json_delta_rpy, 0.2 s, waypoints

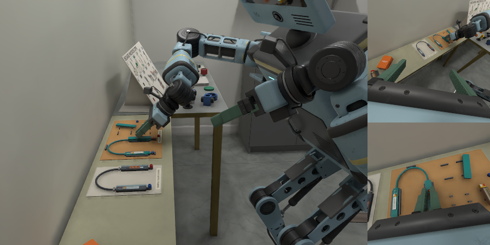R 615 -197 31, 70 -14 -70, -19 -98 0, 8. L 463 265 269, 50 -64 -59, -83 -55 -10, 110. Base. Camera 704 786 504, -23 -88 -41, -97 25 -1

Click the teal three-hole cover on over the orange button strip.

{"right": {"position": {"x": 0.1, "y": -1.0, "z": -12.0}}, "left": {"position": {"x": 0.1, "y": 0.0, "z": -0.1}}}
